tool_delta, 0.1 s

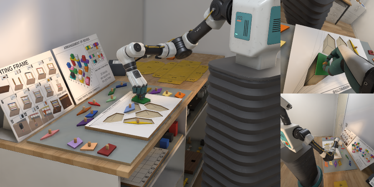R 2 651 1733, -1 99 16, 59 14 -79, 1, tips 16 35 124, 16 58 125, 7 45 63, -10 43 56, -22 42 51. Base. Camera 1567, 0 34 94, 100 0 0

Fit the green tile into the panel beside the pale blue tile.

R498503501498499500499t501507498i501494498m500500500r500499499l500500500 B500500500
